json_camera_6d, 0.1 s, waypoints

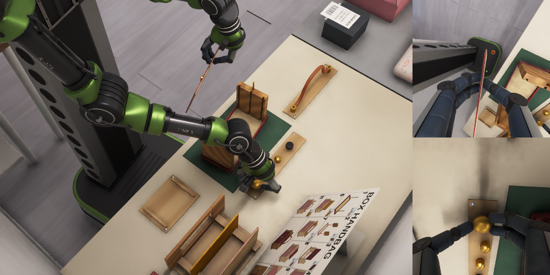R 148 140 1354, 4 50 87, -85 -44 29, 22, tips 0 -20 129, 12 20 131, -12 19 131. L 21 -227 1331, -32 37 87, 88 46 13, 0, tips 0 8 145, 12 -6 145, -12 -7 146. Base. Camera 2039, -4 -50 -86
{"right": {"position": [0.148, 0.140, 1.354], "rotation": [-0.528, 0.747, -0.405, -0.848, -0.441, 0.293], "gripper": 0.022, "thumb": [0.000, -0.020, 0.129], "index": [0.012, 0.020, 0.131], "middle": [-0.012, 0.019, 0.131]}, "left": {"position": [0.021, -0.227, 1.331], "rotation": [0.352, -0.807, 0.474, 0.879, 0.459, 0.128], "gripper": 0.000, "thumb": [0.000, 0.008, 0.145], "index": [0.012, -0.006, 0.145], "middle": [-0.012, -0.007, 0.146]}, "base": [0.000, 0.000, 0.000]}

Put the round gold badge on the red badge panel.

{"right": {"position": [0.145, 0.118, 1.315], "rotation": [-0.528, 0.747, -0.405, -0.849, -0.441, 0.293], "gripper": 0.009, "thumb": [0.000, -0.017, 0.127], "index": [0.012, 0.017, 0.130], "middle": [-0.012, 0.016, 0.131]}, "left": {"position": [0.055, -0.203, 1.272], "rotation": [0.465, -0.750, 0.470, 0.870, 0.486, -0.084], "gripper": 0.000, "thumb": [0.000, -0.014, 0.133], "index": [0.012, 0.018, 0.131], "middle": [-0.012, 0.013, 0.135]}, "base": [0.000, 0.000, 0.000]}
